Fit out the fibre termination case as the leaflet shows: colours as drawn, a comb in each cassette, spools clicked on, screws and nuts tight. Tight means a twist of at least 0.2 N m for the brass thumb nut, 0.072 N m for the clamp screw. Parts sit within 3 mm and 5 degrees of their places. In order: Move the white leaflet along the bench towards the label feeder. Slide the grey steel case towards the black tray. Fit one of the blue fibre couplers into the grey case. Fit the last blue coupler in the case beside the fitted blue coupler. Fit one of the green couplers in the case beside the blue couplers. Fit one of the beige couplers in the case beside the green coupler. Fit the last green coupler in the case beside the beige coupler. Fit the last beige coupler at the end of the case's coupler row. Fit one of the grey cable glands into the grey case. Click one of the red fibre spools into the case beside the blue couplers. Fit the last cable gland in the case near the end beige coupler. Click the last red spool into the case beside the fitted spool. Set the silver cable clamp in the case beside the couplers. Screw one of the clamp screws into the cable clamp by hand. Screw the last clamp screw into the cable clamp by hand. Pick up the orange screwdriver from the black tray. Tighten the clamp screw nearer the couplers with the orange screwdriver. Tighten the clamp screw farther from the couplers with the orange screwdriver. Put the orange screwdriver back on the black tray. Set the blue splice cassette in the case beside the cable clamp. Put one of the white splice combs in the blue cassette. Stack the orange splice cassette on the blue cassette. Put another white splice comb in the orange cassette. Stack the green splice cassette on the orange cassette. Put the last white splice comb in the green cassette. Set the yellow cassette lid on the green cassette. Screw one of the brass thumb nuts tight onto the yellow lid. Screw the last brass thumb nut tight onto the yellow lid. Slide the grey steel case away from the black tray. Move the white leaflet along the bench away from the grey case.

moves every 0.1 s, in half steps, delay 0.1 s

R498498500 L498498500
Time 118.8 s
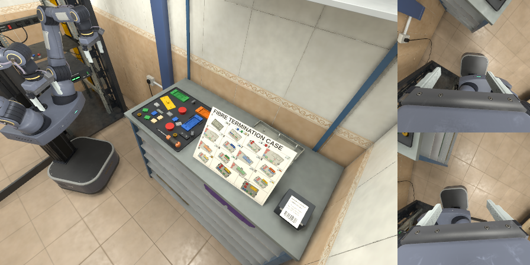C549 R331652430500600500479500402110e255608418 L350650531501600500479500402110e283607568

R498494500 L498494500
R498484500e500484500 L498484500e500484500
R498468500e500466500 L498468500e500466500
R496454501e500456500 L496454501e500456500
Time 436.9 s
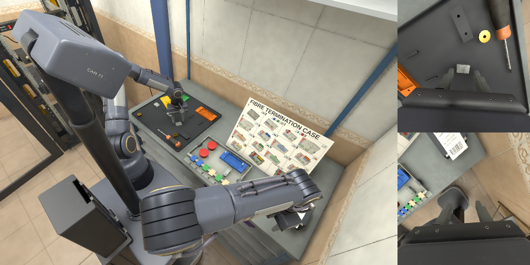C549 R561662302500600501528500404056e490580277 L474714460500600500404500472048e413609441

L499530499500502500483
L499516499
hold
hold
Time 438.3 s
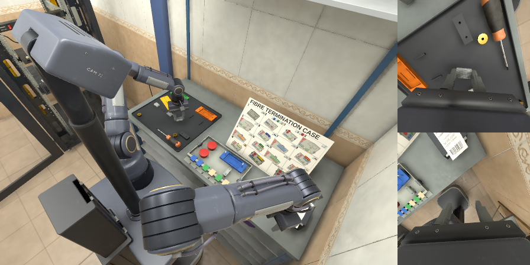C549 R561662302500600500528500404056e490580277 L477705459500600500403500476035e413606438

L582490423500532500500
L582496423500532500500
L580498425499532499500e566522514
L582498423499532499500e569524511
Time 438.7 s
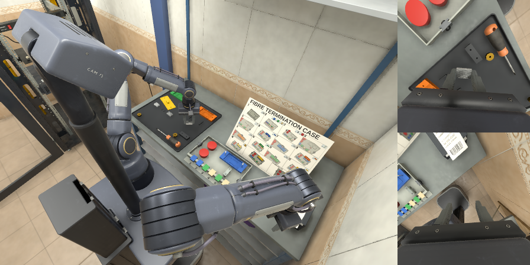C549 R561662302500600500528500404056e490580277 L493701444500600500400500498035e424606439

L582498423500532500500e578524505
L580498422501532499500
L582500423500530497500
L582500423499532499500
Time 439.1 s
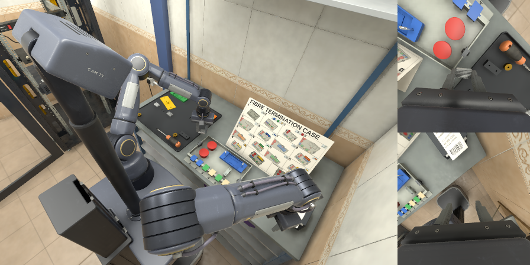C549 R561662302500600500528500404056e490580277 L511700427500600500402500522035e441611440

L582498423500532500500
L580498425500530500500
L580498425500532500500e585534467
L580500425500532497500e583534461
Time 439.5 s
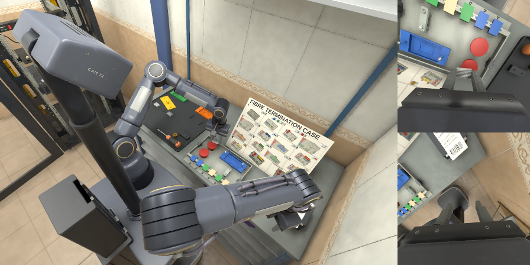C549 R561662302500600500528500404056e490580277 L527700413500600500409500542035e460617435

L576504429500530497500e576532457
L566512436500526500500e571536456
L549526453500520500500
L527538473500512497500
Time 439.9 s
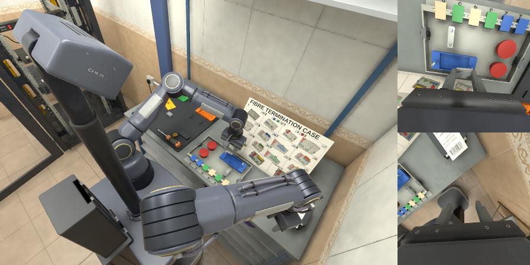C549 R561662302500600501528500404056e490580277 L545701397500600500422500562035e477624426

L511544489
L501540496
L499524499
L497508500500500500500
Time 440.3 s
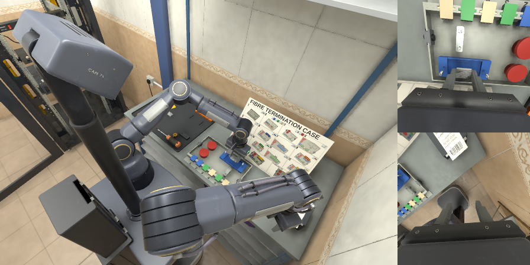C549 R561662302500600501528500404056e490580277 L551711391500600500426500568035e483630423

hold
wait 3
L496498501
hold
hold
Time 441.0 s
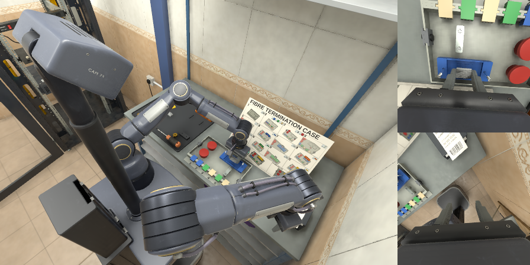C549 R561662302500600501528501404056e490580277 L551712391500600500426500568035e483630423

hold
L497498500
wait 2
L497500500
L497506500
L497510500
L496510501
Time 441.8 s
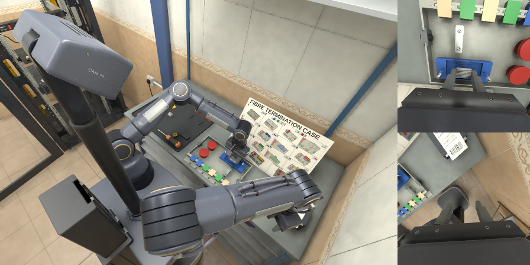C549 R561662302500600501528501404056e490580277 L551713391500600500426500568035e483631423

L496508501
L497508500
L497510500
L497510500
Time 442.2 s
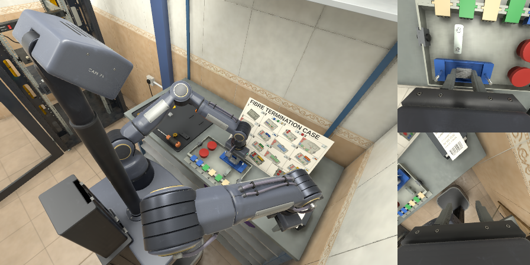C549 R561662302500600501528501404056e490580277 L551715392500600500426500568035e483632423

L497506500
hold
hold
L497502500500500500510
L497502500500500500509
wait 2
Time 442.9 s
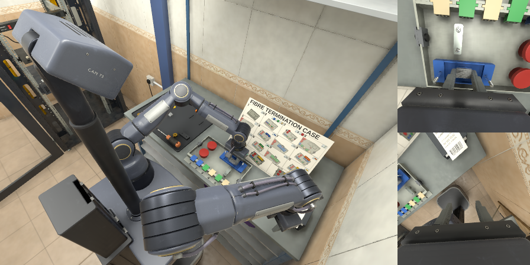C549 R561662302500600501528501404056e490580277 L550716392500600500426500568035e483632423

hold
hold
hold
hold
L499472499
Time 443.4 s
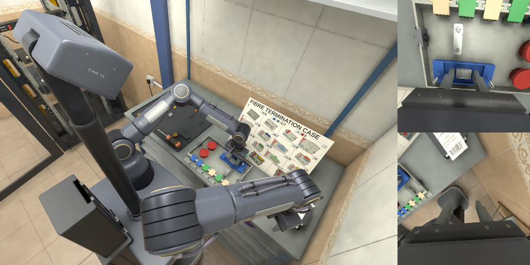C549 R561662302500600501528501404056e490580277 L550717392500600500426500568044e484633423

L497444503500500500526
L490426515500492500500
L481424532500482500500e467464515
L471444551500472500500
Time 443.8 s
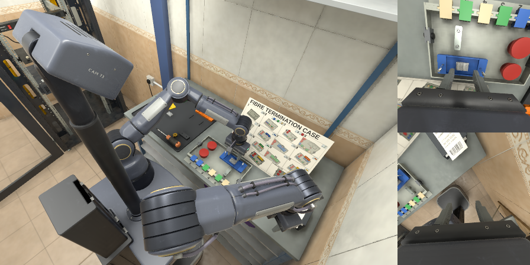C549 R561662302500600501528501404056e490580277 L549705394500600500424500565044e481627423

L464472563499466501500
L461484569499464501500
L461486569501462501500
L461486566501462501500
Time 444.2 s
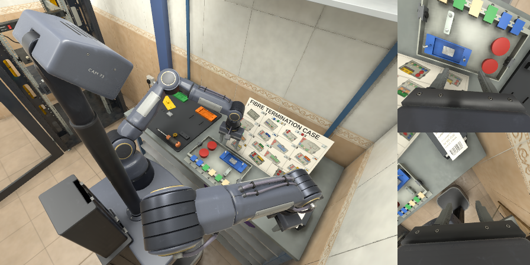C549 R561662302500600501528501404056e490580277 L542698408500600499410500543070e471621430

L461486569500460500500
L462486570500462500500e454488525
L464488569500462500500e457492522
L464490572501462501500e460492519
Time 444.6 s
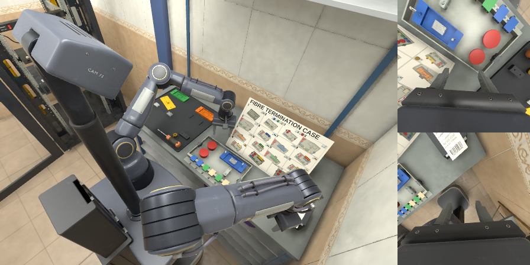C549 R561662302500600501528501404056e490580277 L534696422500600499401500515070e461617435

L466494575501462501500
L471500579500462500500
L474504579500464500500
L476506582501462501500
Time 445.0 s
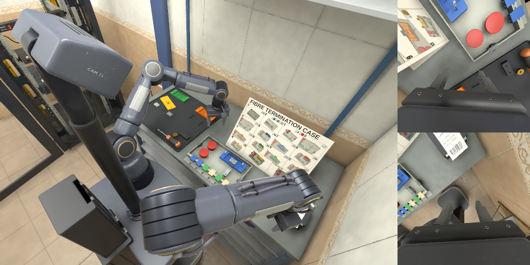C549 R561662302500600501528500404056e490580277 L528695439500600499401500486070e453616439

L479510585503462500500
L479512587501462499500
L479512585500462500500
L478512586500462500500
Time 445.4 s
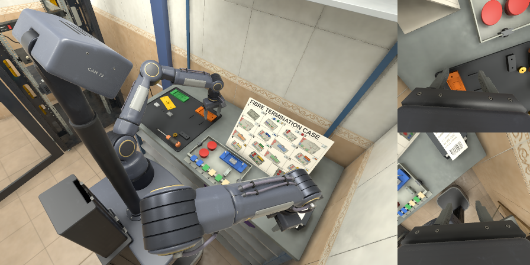C549 R561662302500600501528500404056e490580277 L523697458500600500409500459070e450618441

L479512585500462500500
L479514582501464501500
L481518578503466500500
L487528558501474499500e505538514
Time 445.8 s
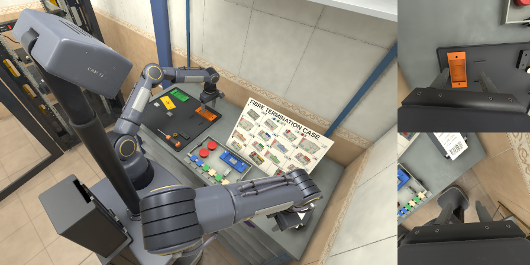C549 R561662302500600501528500404056e490580277 L519701477499600499424499435070e450624444

L490538538501482499500e505540517
L494544517500492500500e507530510
L499538504e506520506
L499524499
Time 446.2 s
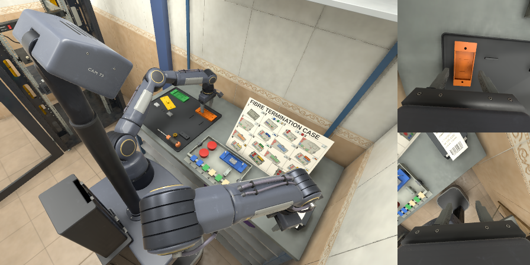C549 R561662302500600501528500404056e490580277 L517709484500600499432499427070e451631447

hold
L497498500
hold
hold
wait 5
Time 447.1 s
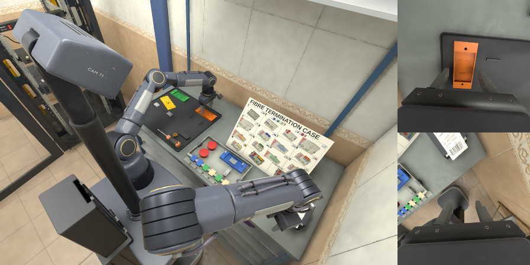C549 R561662302500600501528500404056e490580277 L517711484500600500432499427070e451633448

L500498497
hold
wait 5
L499518499
L496536499501498499500
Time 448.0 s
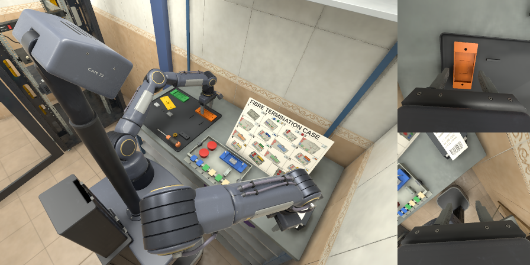C549 R561662302500600501528500404056e490580277 L518711484500600500432499427070e451633448

L496538499
L499530499500500500483
L500518497
hold
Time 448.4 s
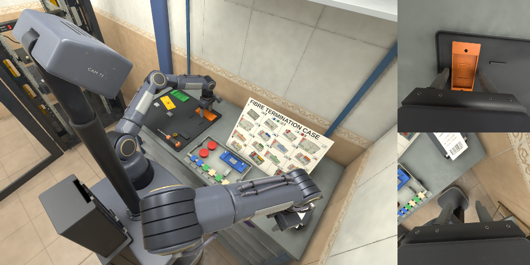C549 R561662302500600501528500404056e490580277 L517719484500600500432500426070e452636449

hold
hold
hold
hold
L499498499501500499495
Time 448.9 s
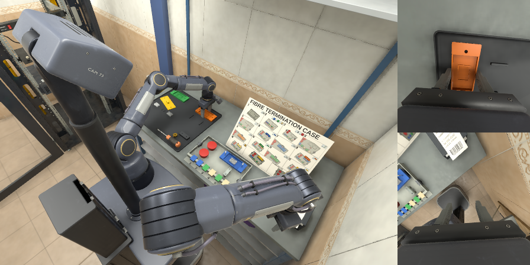C549 R561662302500600501528500404056e490580277 L517720484500600500432500426058e452636449

hold
hold
hold
L500472500
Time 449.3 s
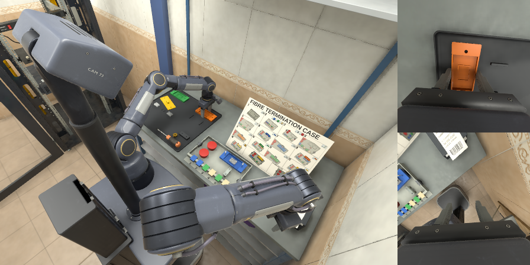C549 R561662302500600501528500404056e490580277 L517720484500600500432500426057e452636449

L499444499
L500420489
L503412472
L509432441
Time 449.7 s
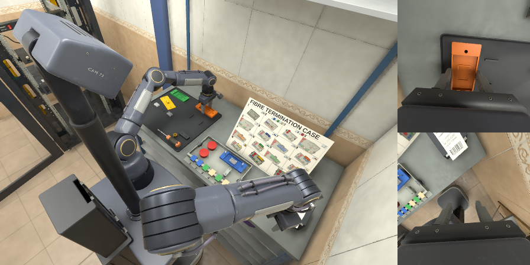C549 R561662302500600500528500404056e490580277 L518707482501600501432501426057e450630447

L514466408e493458482
L516488396e497466483
L517496391e506470480
L518498390e512472478
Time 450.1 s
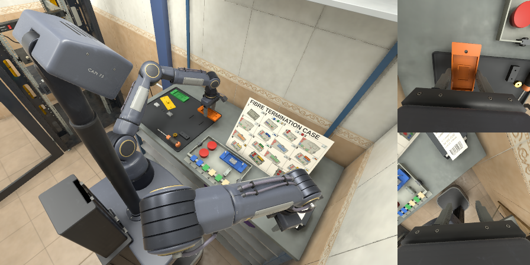C549 R561662302500600500528500404056e490580277 L521700463500600501432501426057e449620443

L517500388e517476478
L517498391
L517498388
L517498388
